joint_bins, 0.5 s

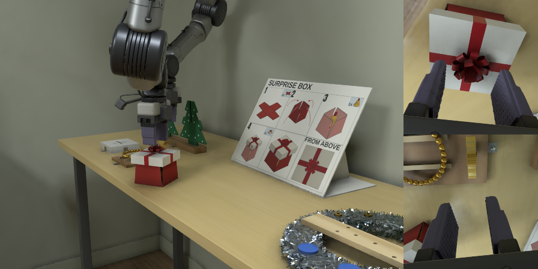R joints -16 56 -52 114 18 -60 -74, 138 -307 139, 0 0 -100, -73 -69 0, 34. L joints 11 8 -87 91 11 -84 64, 137 -66 123, 0 0 -100, -37 -93 0, 52. Torso joints 731. Base. Camera -48 1082 368, 5 -98 -20, -100 -5 -1

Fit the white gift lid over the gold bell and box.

128 128 128 128 128 128 128 92 133 131 129 163 133 96 134 142 128 128 128 128
